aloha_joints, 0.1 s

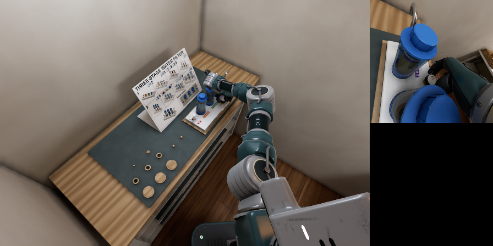R joints 109 118 -131 57 60 -78 118, -40 -779 72, 1 0 -100, -97 -25 -1, 39, tips 15 20 125, 24 74 126, 6 74 126, -9 40 65, -21 39 58. Torso joints 766. Base. Camera 241 -22 954, -4 -56 -82, -100 7 0
[1.902, 2.061, -2.291, 0.990, 1.051, -1.369, 2.056, 0.41, 0.015, 0.020, 0.125, 0.024, 0.074, 0.126, 0.006, 0.074, 0.126, -0.009, 0.040, 0.065, -0.021, 0.039, 0.058, 0.766, 0.000, 0.000, 0.000]

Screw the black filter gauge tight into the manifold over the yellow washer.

[1.809, 2.159, -2.220, 1.160, 0.941, -1.215, 1.889, 0.40, 0.015, 0.020, 0.125, 0.024, 0.074, 0.126, 0.006, 0.074, 0.126, -0.009, 0.040, 0.065, -0.021, 0.039, 0.058, 0.767, 0.000, 0.000, 0.000]
